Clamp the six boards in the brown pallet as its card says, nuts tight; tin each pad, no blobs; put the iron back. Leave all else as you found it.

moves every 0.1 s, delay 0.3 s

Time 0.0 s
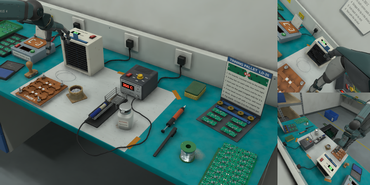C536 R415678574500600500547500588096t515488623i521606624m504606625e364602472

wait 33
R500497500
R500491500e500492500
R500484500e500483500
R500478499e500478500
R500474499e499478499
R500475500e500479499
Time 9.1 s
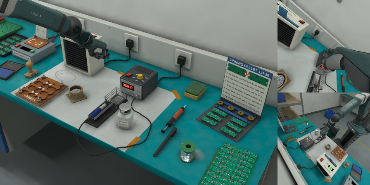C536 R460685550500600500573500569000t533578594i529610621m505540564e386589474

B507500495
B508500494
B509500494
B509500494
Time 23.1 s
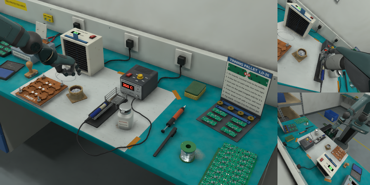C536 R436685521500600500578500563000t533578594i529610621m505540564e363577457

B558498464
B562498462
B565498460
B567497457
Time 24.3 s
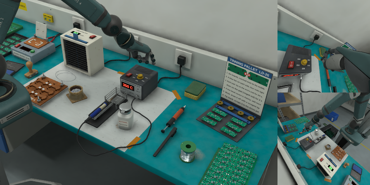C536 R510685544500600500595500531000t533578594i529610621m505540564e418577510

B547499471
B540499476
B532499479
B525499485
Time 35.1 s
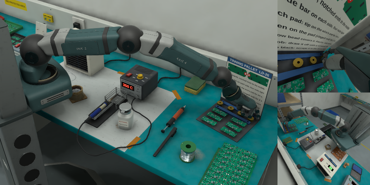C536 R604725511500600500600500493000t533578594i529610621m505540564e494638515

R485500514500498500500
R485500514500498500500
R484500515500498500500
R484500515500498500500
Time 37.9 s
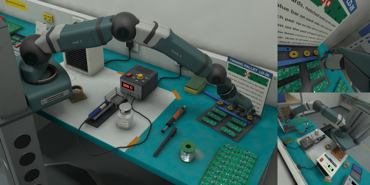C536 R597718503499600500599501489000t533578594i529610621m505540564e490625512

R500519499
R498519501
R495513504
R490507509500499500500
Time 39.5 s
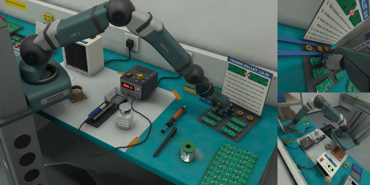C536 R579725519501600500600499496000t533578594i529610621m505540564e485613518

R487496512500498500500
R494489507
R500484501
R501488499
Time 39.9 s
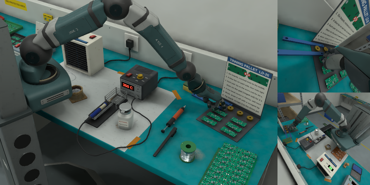C536 R573725524501600500600499500000t533578594i529610621m505540564e483608521

hold
hold
hold
hold
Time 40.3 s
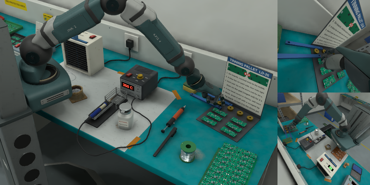C536 R573720524501600500600499500000t533578594i529610621m505540564e481605521

hold
hold
hold
hold
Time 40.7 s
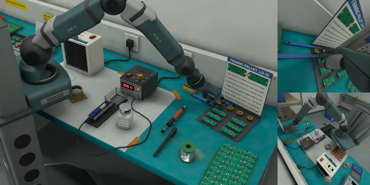C536 R573720524501600500600499500000t533578594i529610621m505540564e481606521

hold
hold
hold
hold
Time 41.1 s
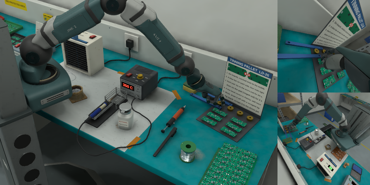C536 R573720524501600500600499500000t533578594i529610621m505540564e481606521

hold
hold
hold
hold
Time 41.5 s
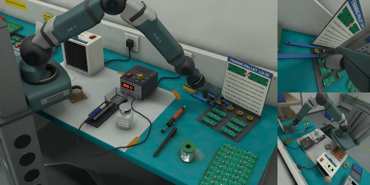C536 R573720524501600500600499500000t533578594i529610621m505540564e481606521

hold
hold
hold
hold
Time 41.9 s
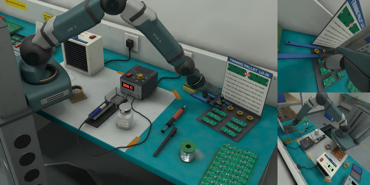C536 R573720524501600500600499500000t533578594i529610621m505540564e481606521

hold
hold
hold
hold
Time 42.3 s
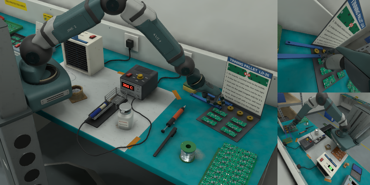C536 R573720524501600500600499500000t533578594i529610621m505540564e481606521

hold
hold
R497493496500501500500
R494487491500502500500
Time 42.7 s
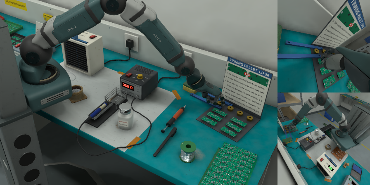C536 R573720524501600500600499500000t533578594i529610621m505540564e481606521

R493485490
R494487492500501500500
R497493495
hold
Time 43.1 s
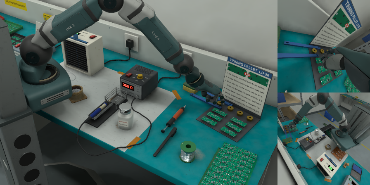C536 R571716522501600500600499498000t533578594i529610621m505540564e478602520

R500500499
hold
hold
Rt500497504i499499501
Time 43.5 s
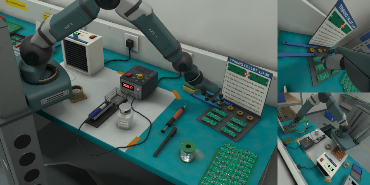C536 R570714520501600500600499498000t533578594i529610621m505540564e477600519

Rt498480520i495498502m500500502
Rt493453530i491497502m501501505
Rt488429527i491496502m501501507
Rt486432512i492497501m501503509
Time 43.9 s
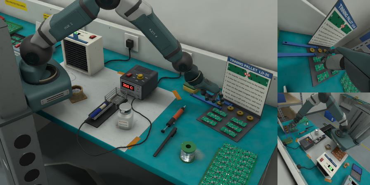C536 R570714520501600500600499498000t533574600i527610622m505540564e477600519

Rt488450499
Ri497499500
hold
hold
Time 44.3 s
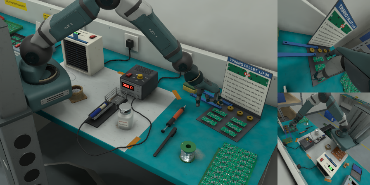C536 R570714520501600500600499498061t519499626i517607624m507543573e477600519

R500487501500499500500t499512501i499486502
R500475502498497500500t500516499i500482498
R499470507495492498500t500516496i500484496
R500473512492488497500t500512490i500487486
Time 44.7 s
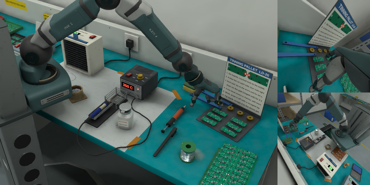C536 R570712520501600499600499498068t515491623i515603624m507544575e476599519

R500480514491486497500t501512484i501488485
R499487515490485497500t501511487i501489488
R499490515489484497500t501513492i501490495
R500490515489485496500t500511497i501491499
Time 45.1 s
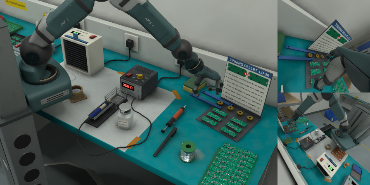C536 R570701524505599490599496514036t516511615i516580613m507544575e471593521

R499490515490485496500t500505499i501495500
R499490514490485496500i500497500
R499490515489485496500
R499490515489485496500i500499500
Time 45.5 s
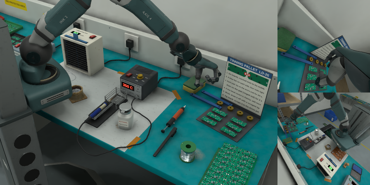C536 R570696530515596476592495538018t517524607i517569608m507544575e468590524

R499490514490486496500
R498491513490487496500t500503499i501496499m500500499
R499493511492489497500t500503500i500499500
R500495508494492497500t500504499i500496499
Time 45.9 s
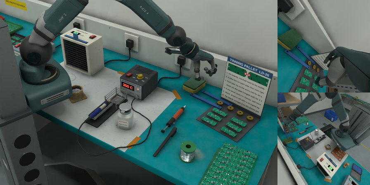C536 R570691536528590465581497558018t517523607i517568608m507544575e465588527

R500498504t501501500i500502500
Rm500500501
hold
hold
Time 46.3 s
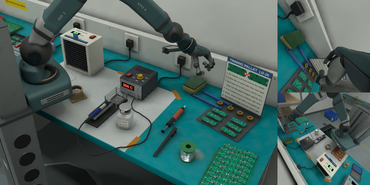C536 R570689539536585461574500568013t517527606i518565607m507544574e464587528

hold
B494500499
B482500495
B466500490
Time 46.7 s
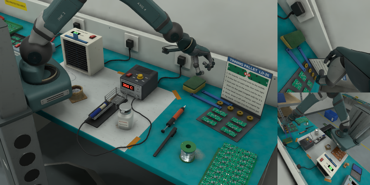C536 R570689539536585461574500568015t518526606i518568607m507544575e464587528

B454501486
B447501484
B446501485
B450501486
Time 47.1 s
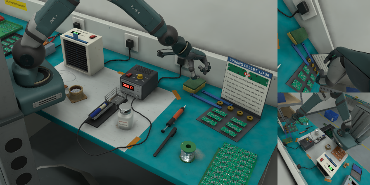C536 R560689526535585460576500566015t518526606i518568607m507544575e454587518

B459500488
B473500493
hold
hold
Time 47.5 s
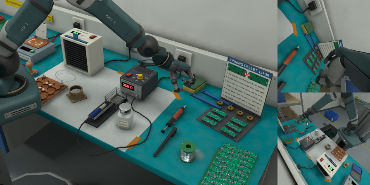C536 R543689506533585459578500562015t518526606i518568607m507544575e437587503

hold
hold
hold
hold
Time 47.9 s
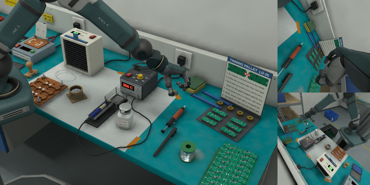C536 R541689504533585459579500562015t518526606i518568607m507544575e435587502

hold
hold
R501501500
R505505501
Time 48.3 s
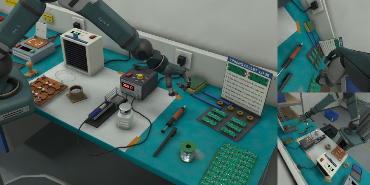C536 R541689504533585459579500562015t518526606i518568607m507544575e435587501

R510509501
R512511501
R512512501
R512511502
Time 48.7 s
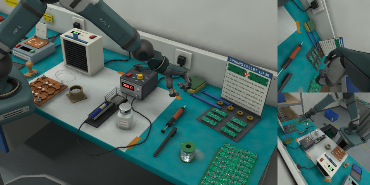C536 R543691504533585459579500562015t518526606i518568607m507544575e437589502

R512511502
R512512502
R513512501
R512511501
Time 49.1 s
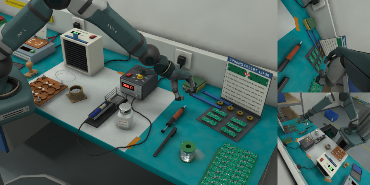C536 R549696505533585459579500562015t518526606i518568607m507544575e442594502

R512511502
R512511502
R512511502
R512512501
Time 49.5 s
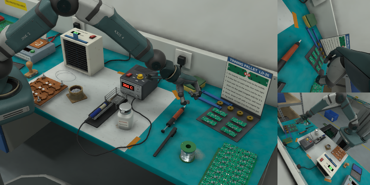C536 R554701505532585459578500562015t518526606i518568607m507544575e447600502

R512512501
R513511502
R512511502
R512512502
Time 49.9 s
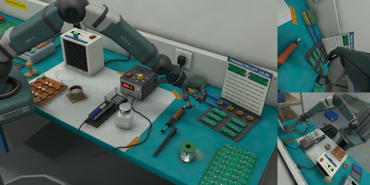C536 R560707506533585459578500562015t518526606i518568607m507544575e452606503

R512512501
R512511502499499500500
R512511502
R512511502
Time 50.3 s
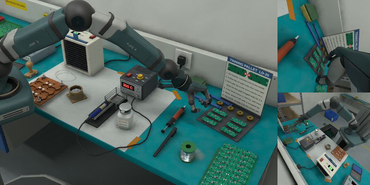C536 R565712507533585459578500562015t518526606i518568607m507544575e456614503

R512512501
R512511501
R511510501
R506506501
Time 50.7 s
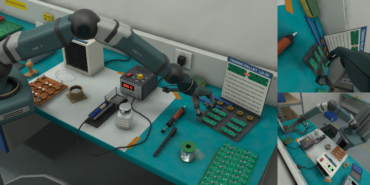C536 R570717507533585459578501563015t518526606i518568607m507544575e459621503

hold
hold
hold
R500510501
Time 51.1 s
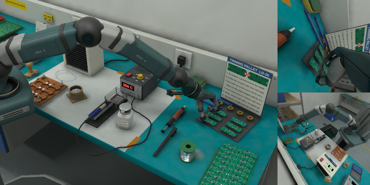C536 R573720507533585459578501563015t518526606i518568607m507544575e461626504

R499519501501501500500
R499519500
R499512500
R499506500
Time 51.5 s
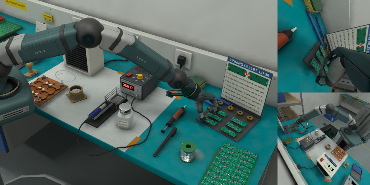C536 R573724508533585459578500562015t518526606i518568607m507544575e462629504

hold
hold
Rt500505500i500495500
hold
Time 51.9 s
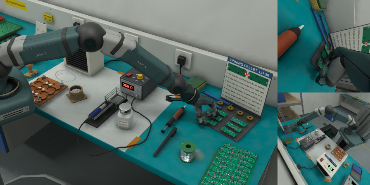C536 R573727508533585459578500562015t518526606i518568607m507544575e462631504

hold
Rt500499500i500499500
Rt500500499i501498499m500500498
Ri501497499m500500497
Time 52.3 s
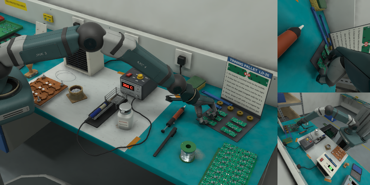C536 R573727508533585459578500562010t518529607i517565608m507544575e462631504

Rt500502499m500500497
Ri500497499m500500497
Rt500503499m500500497
Rm500500497
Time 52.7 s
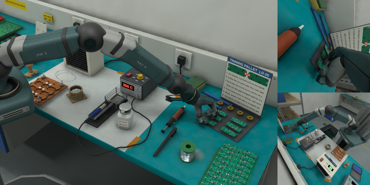C536 R573727508533585459578500562011t518528606i518564608m507544572e462631504

Rt500502499m500500497
R500500500501501500500t500503499i501495498m500500497
R500500500503503501500t500504499i501494498m500500497
R501500499505505503500t500504498m500500497
